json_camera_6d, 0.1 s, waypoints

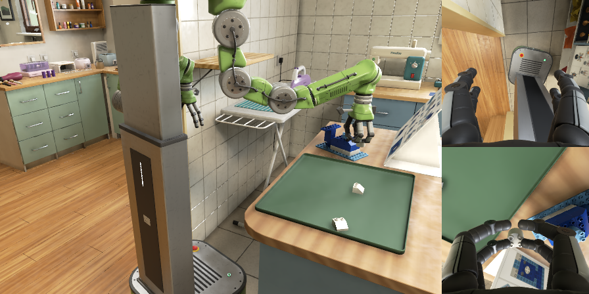R 504 -20 1232, 1 93 37, -12 -37 92, 9, tips 19 -13 130, 18 12 130, -18 16 132, -18 -16 132. L -158 -120 1547, 1 92 38, 80 22 -55, 126, tips 18 74 147, 18 -74 147, -18 -74 147, -18 74 147. Base. Camera 549, -1 -93 -38
{"right": {"position": [0.504, -0.020, 1.232], "rotation": [-0.993, 0.054, -0.107, -0.119, -0.368, 0.922], "gripper": 0.009, "thumb": [0.019, -0.013, 0.130], "index": [0.018, 0.012, 0.130], "middle": [-0.018, 0.016, 0.132], "ring": [-0.018, -0.016, 0.132]}, "left": {"position": [-0.158, -0.120, 1.547], "rotation": [0.594, -0.311, 0.742, 0.805, 0.221, -0.551], "gripper": 0.126, "thumb": [0.018, 0.074, 0.147], "index": [0.018, -0.074, 0.147], "middle": [-0.018, -0.074, 0.147], "ring": [-0.018, 0.074, 0.147]}, "base": [0.000, 0.000, 0.000]}

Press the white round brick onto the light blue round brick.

{"right": {"position": [0.502, -0.052, 1.270], "rotation": [-0.957, 0.118, -0.264, -0.289, -0.357, 0.888], "gripper": 0.010, "thumb": [0.019, -0.013, 0.130], "index": [0.018, 0.014, 0.131], "middle": [-0.018, 0.011, 0.130], "ring": [-0.018, -0.011, 0.130]}, "left": {"position": [-0.157, -0.120, 1.548], "rotation": [0.602, -0.310, 0.735, 0.798, 0.223, -0.560], "gripper": 0.126, "thumb": [0.018, 0.074, 0.147], "index": [0.018, -0.074, 0.147], "middle": [-0.018, -0.074, 0.147], "ring": [-0.018, 0.074, 0.147]}, "base": [0.000, 0.000, 0.000]}
